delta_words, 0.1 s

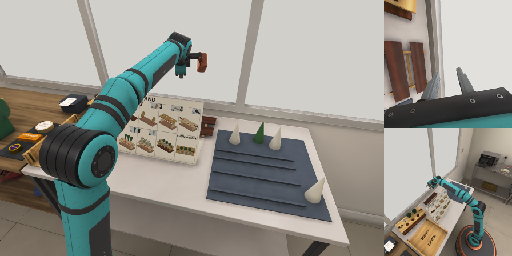R -51 391 966, -1 74 67, -2 -67 74, 39. Camera 700, 0 61 79, 100 -1 0

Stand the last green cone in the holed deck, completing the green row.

R right 66 up 6 near 25 tipaway 5 ccw 7 tipright 10 close 1
